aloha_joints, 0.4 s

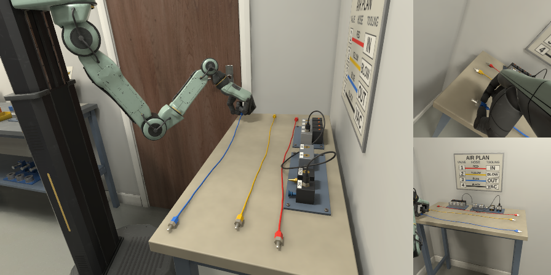R joints -25 21 112 -20 -100 34, 624 199 22, 3 10 -99, 96 -28 0, 3, tips 22 40 128, 25 69 130, 8 54 76, -13 51 68. Torso joints 573. Camera 574 -934 411, -10 91 -39, 99 7 -9
[-0.435, 0.367, 1.961, -0.346, -1.745, 0.585, 0.02, 0.022, 0.040, 0.128, 0.025, 0.069, 0.130, 0.008, 0.054, 0.076, -0.013, 0.051, 0.068, 0.573]

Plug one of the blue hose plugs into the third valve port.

[-0.434, 0.403, 1.963, -0.409, -1.747, 0.435, 0.00, 0.025, 0.059, 0.119, 0.028, 0.052, 0.120, 0.008, 0.053, 0.077, -0.013, 0.050, 0.068, 0.573]
